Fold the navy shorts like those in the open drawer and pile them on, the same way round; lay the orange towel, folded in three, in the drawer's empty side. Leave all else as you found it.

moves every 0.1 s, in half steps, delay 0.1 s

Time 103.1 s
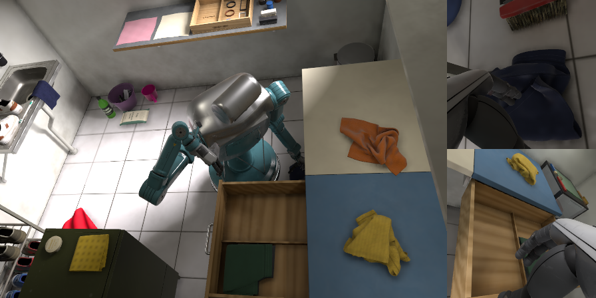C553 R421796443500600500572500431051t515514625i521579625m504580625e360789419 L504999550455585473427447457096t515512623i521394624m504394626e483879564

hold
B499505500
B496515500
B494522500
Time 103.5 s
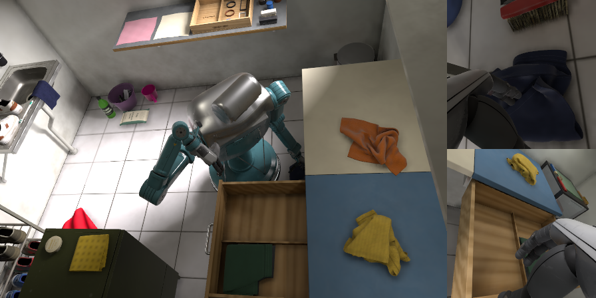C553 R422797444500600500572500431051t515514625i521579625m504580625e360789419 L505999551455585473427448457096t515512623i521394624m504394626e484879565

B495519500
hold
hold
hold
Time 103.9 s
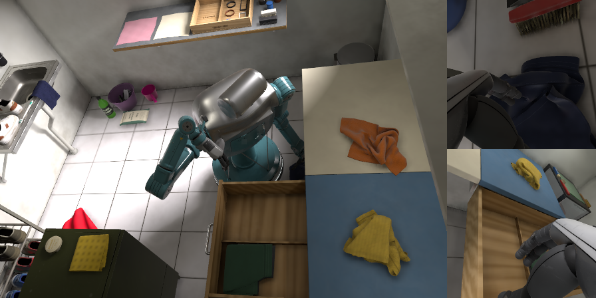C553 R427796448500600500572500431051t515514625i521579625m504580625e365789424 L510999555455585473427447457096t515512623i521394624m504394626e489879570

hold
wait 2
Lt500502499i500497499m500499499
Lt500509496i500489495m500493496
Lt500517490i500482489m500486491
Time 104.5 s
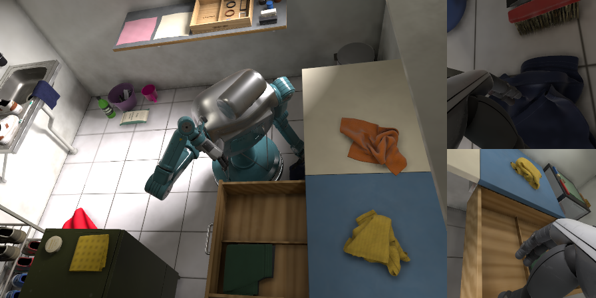C553 R427796448500600500572500431051t515514625i521579625m504580625e365789424 L510999555455585473427447457096t515513623i521393624m504393625e489879570

Lt499520487i500482487m500483488
Lt498515488i500485487m501483487
Lt500508492i500492491m501488490
Lt500504495i500495494
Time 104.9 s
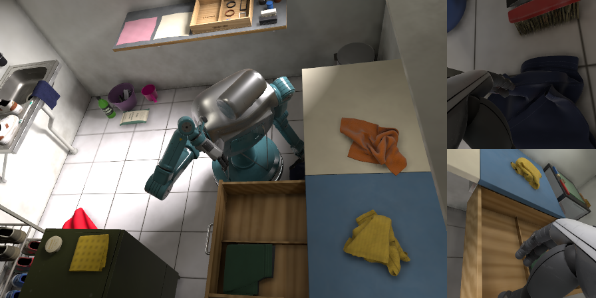C553 R427796448500600500572500431051t515514625i521579625m504580625e365789424 L510999555455585473427447457096t514534609i521373611m504374612e489879570

Lt501502498m500498498
hold
L504500493499500502500
L508500481498500504500
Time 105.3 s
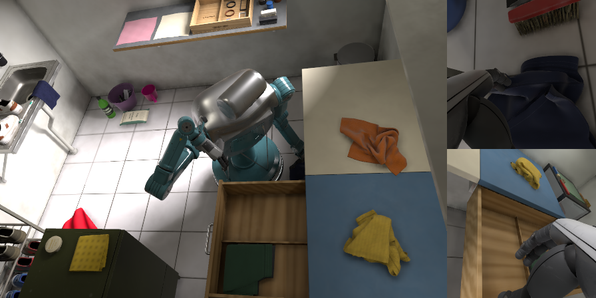C553 R427796448500600500572500431051t515514625i521579625m504580625e365789424 L509999555455585473427447457096t515536607i521370607m504370608e489879570

L512500474497498505500
L512502474496498507500
L511502476496498507500
L510502473497498505500
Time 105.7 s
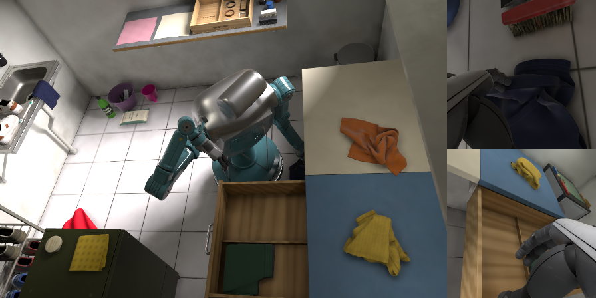C553 R427796448500600500572500431051t515514625i521579625m504580625e365789424 L511999551452583471429444457096t515536607i521370607m504370608e492880568

L506502476496498507500
L505504478496500507500
L501504482496500507500
L498504483497498505500
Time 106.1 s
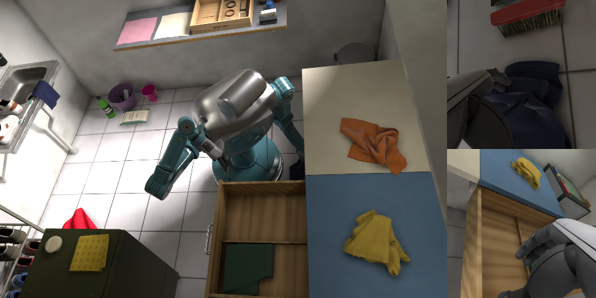C553 R427796448500600500572500431051t515514625i521579625m504580625e365789424 L513999545448579468432439458096t515536607i521370607m504370608e496881565

L494508485
L494510485
L493514487
L493516492
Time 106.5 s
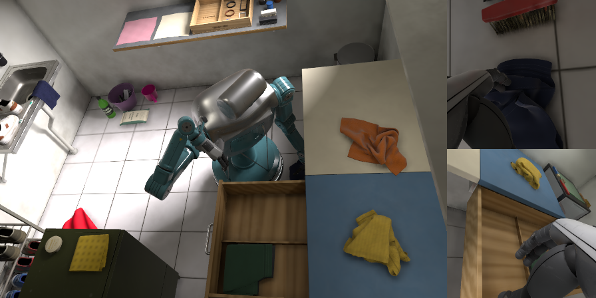C553 R427796448500600500572500431051t515514625i521579625m504580625e365789424 L512999542447578467434437458096t515536607i521370607m504370608e499882560

L495518493
L495516493
hold
hold
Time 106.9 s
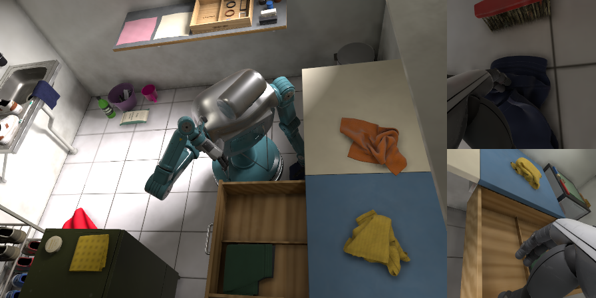C553 R427796448500600500572500431051t515514625i521579625m504580625e365789424 L510999540447578467434437458096t515536607i521370607m504370608e505883553

L499500502
hold
hold
L496502498
L493502496
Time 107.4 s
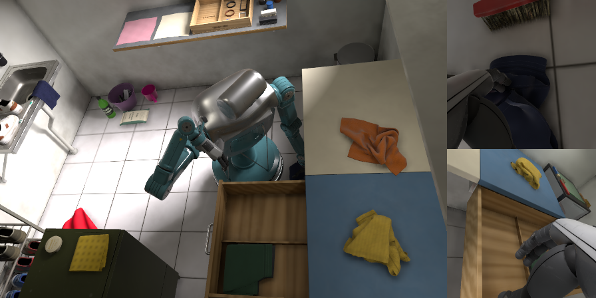C553 R427796448500600500572500431051t515514625i521579625m504580625e365789424 L510999540447578467434437458096t515536607i521370607m504370608e505883553

L492500493
L490500493
L489502494
L489502494
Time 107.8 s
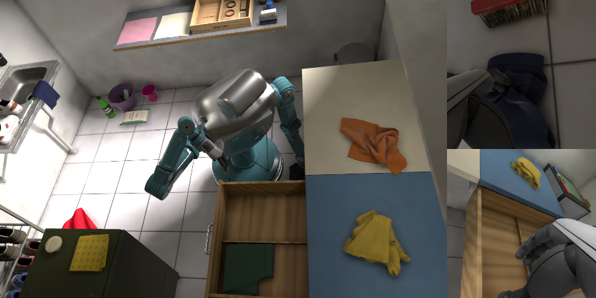C553 R427796448500600500572500431051t515514625i521579625m504580625e365789424 L508999539447578467434437458096t515536607i521370607m504370608e505883551

L488500493
L488500493
L489502494
L492502493502500501500
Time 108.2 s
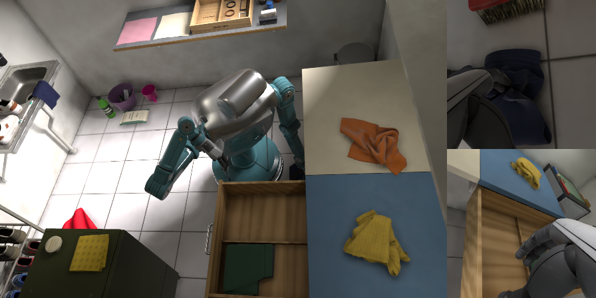C553 R427796448500600500572500431051t515514625i521579625m504580625e365789424 L506999537447578467434437458096t515536607i521370607m504370608e504883550

L492500493
L491500495
hold
hold
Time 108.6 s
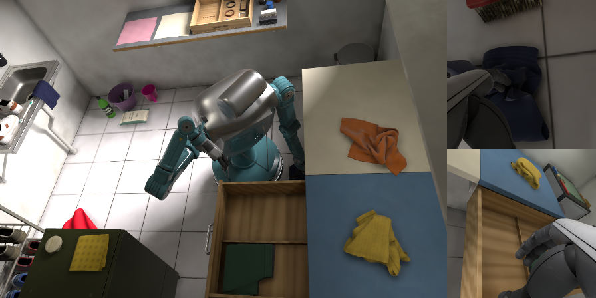C553 R427796448500600500572500431051t515514625i521579625m504580625e365789424 L504999537446578468435437458096t515536607i521370607m504370608e503883550

hold
hold
hold
hold
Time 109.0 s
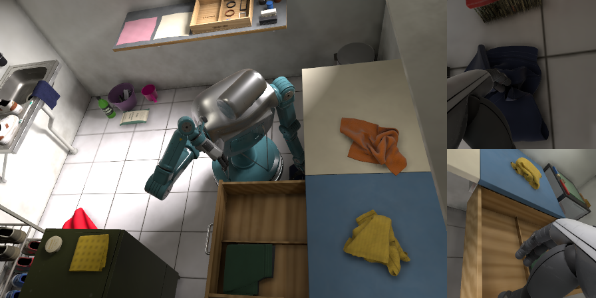C553 R427796448500600500572500431051t515514625i521579625m504580625e365789424 L504999536446578468435437458096t515536607i521370607m504370608e503883550

hold
hold
hold
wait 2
L498500504500506500500
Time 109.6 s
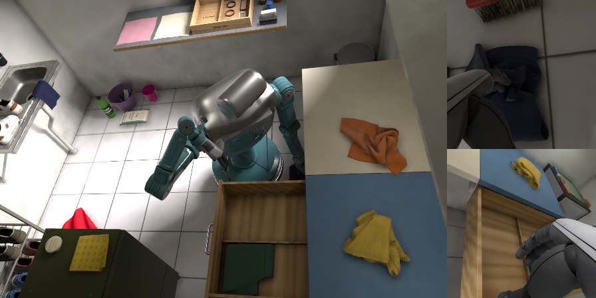C553 R427796448500600500572500431051t515514625i521579625m504580625e365789424 L504999537446578468435437458096t515536607i521370607m504370608e503883550

L498500508500514500500
L498500508500518500500
L498500508497518501500
L497500510497518501500
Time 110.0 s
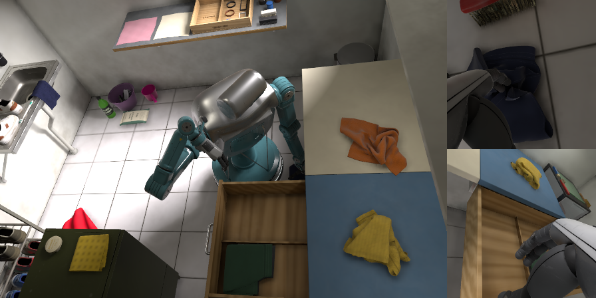C553 R427796448500600500572500431051t515514625i521579625m504580625e365789424 L503999538443578473430437466096t515536607i521370607m504370608e503883550

L499500511500520500500
L496500512500520500500
L497498510500520500500
L495498509500518500500
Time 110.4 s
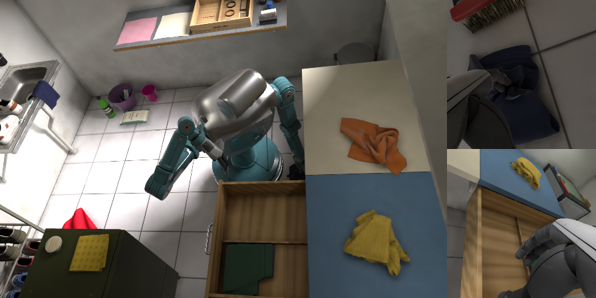C553 R427796448500600500572500431051t515514625i521579625m504580625e365789424 L503999541440578482426437477096t515536607i521370607m504370608e503883552

L496500507500514500500
L498500504500508500500
hold
L499500502
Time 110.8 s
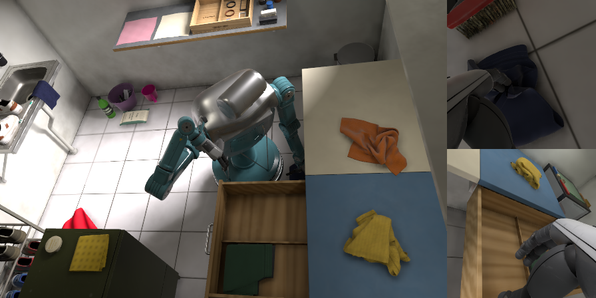C553 R427796448500600500572500431051t515514625i521579625m504580625e365789424 L502999542438578486425437482096t515536607i521370607m504370608e503883553

hold
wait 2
L498500499
L495500497499500502500
L492500498
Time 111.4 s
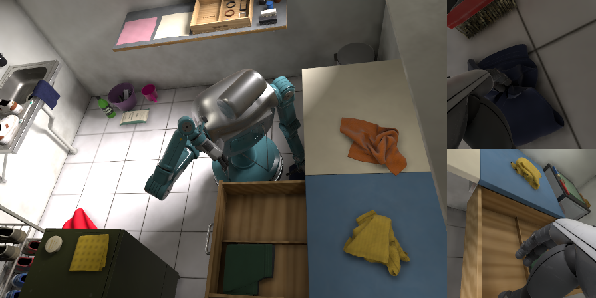C553 R427796448500600500572500431051t515514625i521579625m504580625e365789424 L502999542438578486425437482096t515536607i521370607m504370608e503883553

L492500498498500504500
L492500498
L495500497501500503500
L492500498501500503500
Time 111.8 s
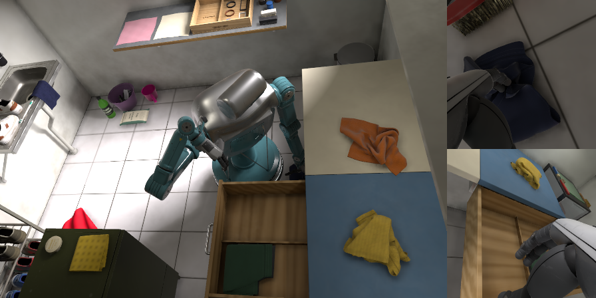C553 R427796448500600500572500431051t515514625i521579625m504580625e365789424 L501999542437576485426435483096t515536607i521370607m504370608e504883552

hold
L496500498499500502500
hold
hold
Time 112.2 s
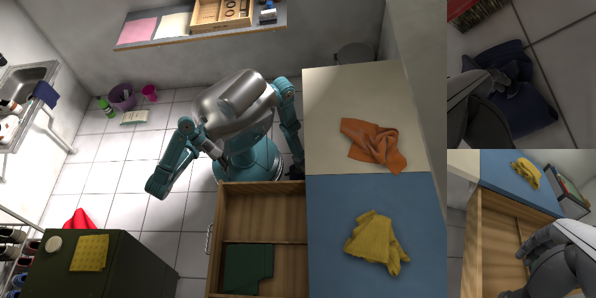C553 R427796448500600500572500431051t515514625i521579625m504580625e365789424 L499999541436575486427434482096t515536607i521370607m504370608e504883551

hold
L505498498
L510492499
L508486502
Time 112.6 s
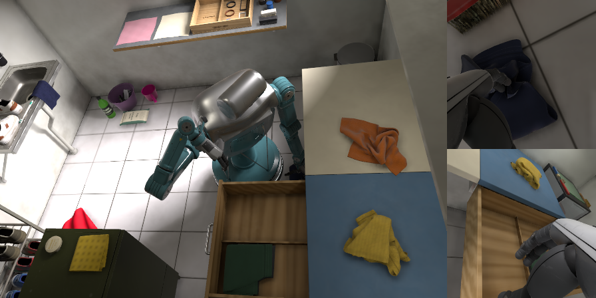C553 R427796448500600500572500431051t515514625i521579625m504580625e365789424 L500999541436575485427434483096t515536607i521370607m504370608e504883551

L505484503e479494552
L504480505e483492548
L502478508e480490546
L502474513
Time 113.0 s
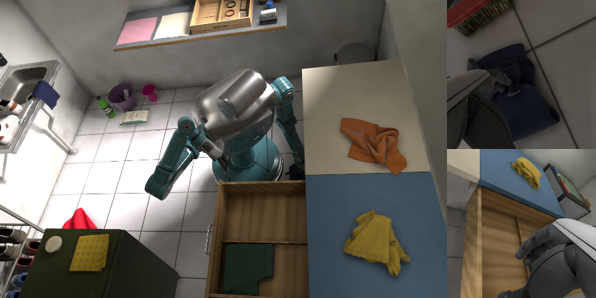C553 R427796448500600500572500431051t515514625i521579625m504580625e365789424 L502999542436575486427434482096t515536607i521370607m504370608e497881564

L500470516
L495466522
L490466527e479480555
L487468527e488478555
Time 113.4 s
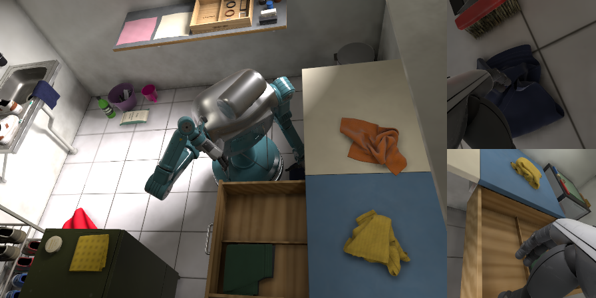C553 R427796448500600500572500431051t515514625i521579625m504580625e365789424 L501996546436575486427434482096t515536607i521370607m504370608e492878575

L491478520e495484538
hold
hold
hold
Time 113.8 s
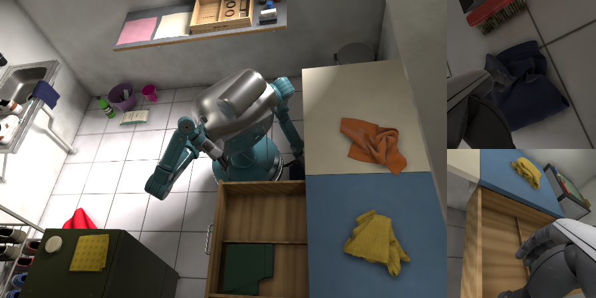C553 R427796448500600500572500431051t515514625i521579625m504580625e365789424 L500992549436575485427434482096t515536607i521370607m504370608e491876580

Lt505497502
Lt532478510i502496498m500496500
Lt559445506i504492495m500488500
Lt562413487i505490493m500483498
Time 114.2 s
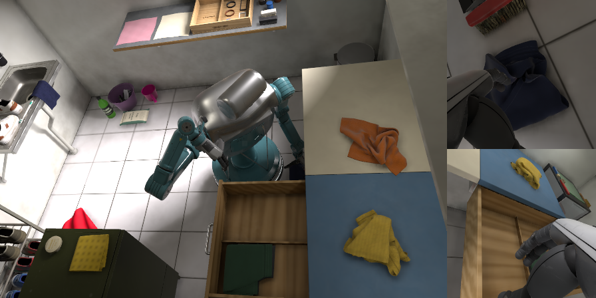C553 R427796448500600500572500431051t515514625i521579625m504580625e365789424 L500992549436575485427434483096t546517616i523366605m504364608e491876580

Lt530397465i504491492m500482493
Lt489409459m500490495
Lt471442473i501497497
Lt476474489m500499500
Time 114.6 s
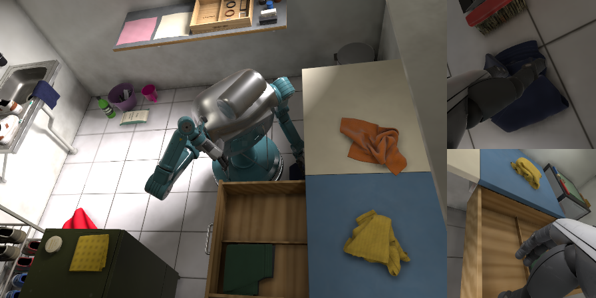C553 R427796448500600500572500431051t515514625i521579625m504580625e365789424 L500992549436575485427434482044t577412579i527357597m504347602e491876580

Lt487491498
L498498492t493498501
L497498476t496499501e509504496
L498500462t499500501e517506489
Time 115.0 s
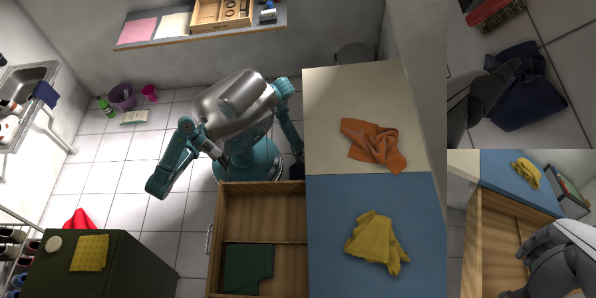C553 R427796448500600500572500431051t515514625i521579625m504580625e365789424 L499992547436575485427434482030t557397574i527357597m504346602e492876580

L499500456t499499500e518508484
L496500452e515510481
L497500451t501500500e516510479
L496500452e518510480
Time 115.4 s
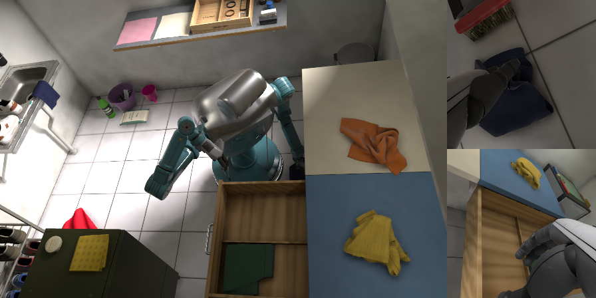C553 R427797448500600500572500431051t515514625i521579625m504580625e365789424 L499992537436575485427434482030t556396574i527357597m504346602e495878576

L496500457e518508480
L497500469e515506485
Lt498499500
hold
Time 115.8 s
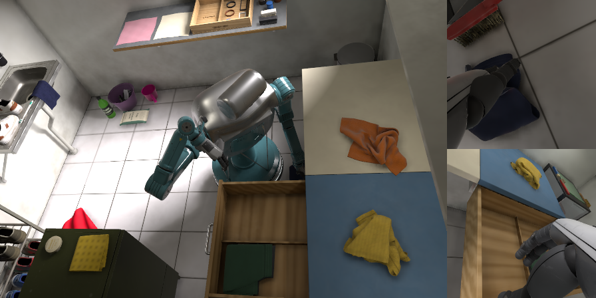C553 R427796448500600500572500431051t515514625i521579625m504580625e365789424 L498992530436575485427434482030t558397574i527357597m504346602e498879573

hold
L499498506499506502500t501500500
L498498512501514503500e519496510
L498496517501520503500
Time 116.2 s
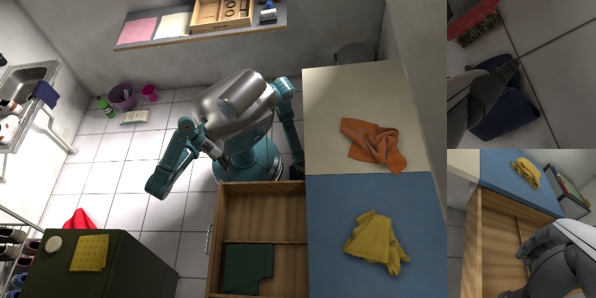C553 R427796448500600500572500431051t515514625i521579625m504580625e365789424 L498992532435575489427434486030t557397574i527357597m504346602e500879574

L499496518499522502500t499500500
L498496520499522502500t498499500
L499496518501524503500
L499496518501524503500t499500500
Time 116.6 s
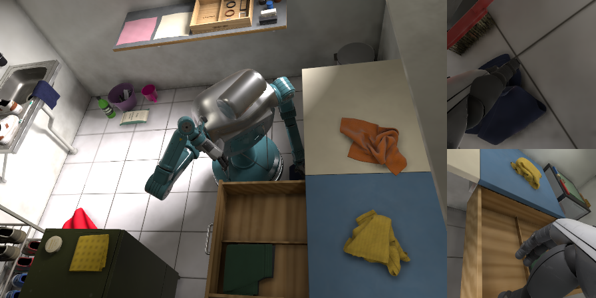C553 R427796448500600500572500431051t515514625i521579625m504580625e365789424 L497991536433574500426433498030t556396574i527357597m504346602e503878576

L502496517501526503500
L501496519501526503500
L502498517501528503500
L500498516501528503500
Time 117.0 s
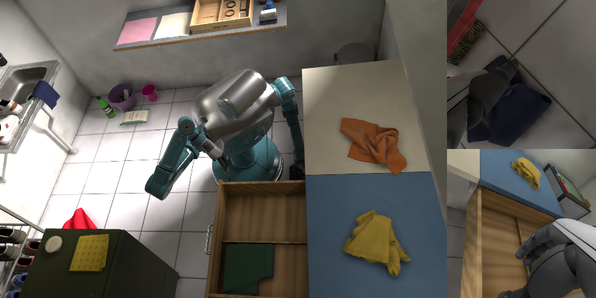C553 R427796448500600500572500431051t515514625i521579625m504580625e365789424 L498990540433573514428431512030t556397574i527357597m504346602e507877578

L502498517501528503500t499499500
L502496517500528504500
L505498516498530504500
L504498514499530502500
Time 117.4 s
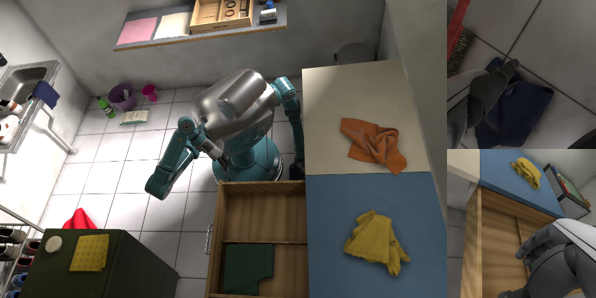C553 R427796448500600500572500431051t515514625i521579625m504580625e365789424 L498989545435571528434430527029t556396574i527357597m504346602e511877578

L504498514501530503500t501500500
L504500514501530503500
L504500514501532503500
L503500511501532503500
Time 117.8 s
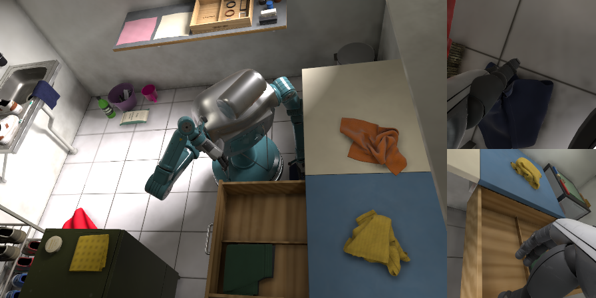C553 R427796448500600500572500431051t515514625i521579625m504580625e365789424 L499989548441570540442429539030t557396574i527357597m504346602e514876577

L505500507501530503500t498499500
L506502510502530501500
L509502509502532501500
L510502507502532501500t500501500
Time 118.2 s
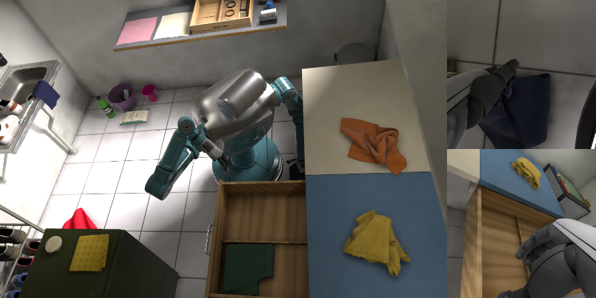C553 R427796448500600500572500431051t515514625i521579625m504580625e365789424 L501989550451569553454428551029t556396574i527357597m504346602e517876576

L511502506504530502500t501501500
L512502504502530501500t501500500
L512502504502530501500
L512504504502530501500
